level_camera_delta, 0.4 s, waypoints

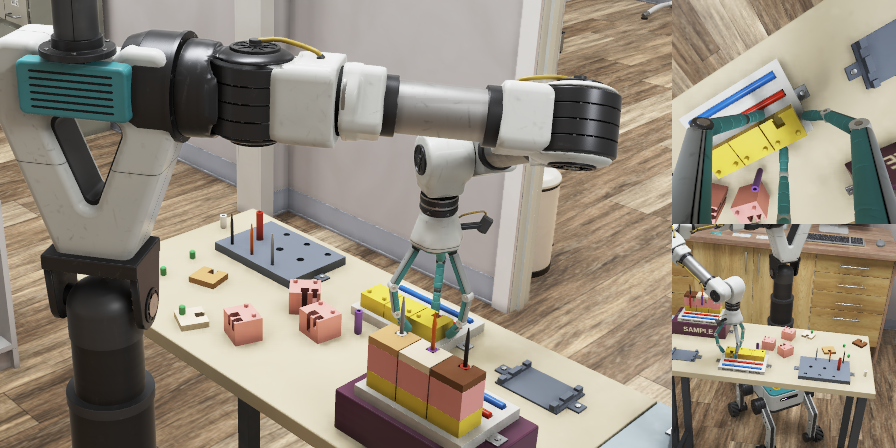R 179 867 1478, 1 100 1, -25 1 -97, 65, tips 0 -40 199, 33 19 199, -33 19 199. Base. Camera 902, 1 42 91, 100 -3 0

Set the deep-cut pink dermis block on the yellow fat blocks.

R492467502500500500502t500500500i501500500m499500500 B500500500
